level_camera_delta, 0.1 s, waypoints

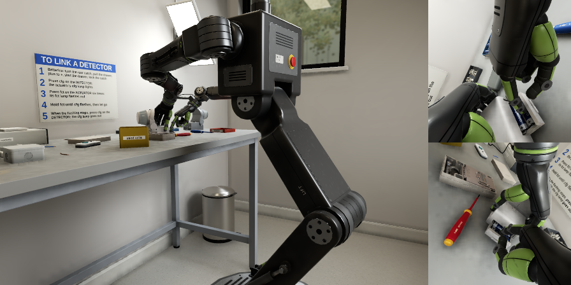R -165 117 1536, -6 100 -3, -90 -6 -43, 0, tips 33 77 95, 29 112 120, 6 40 64, -10 37 59, -22 38 55. L -254 100 1478, -22 97 -9, 42 0 -91, 75, tips 15 -2 124, 21 -92 126, 4 -93 125, -13 -93 122, -27 -97 106. Base. Camera 988, 0 12 99, 100 1 0

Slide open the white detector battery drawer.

R508529504500500499500t500500501i499497501m500500500r500500501l500500501 L501507499500500500486t505453492i501526499m500514499r500505500l497499499 B500500500
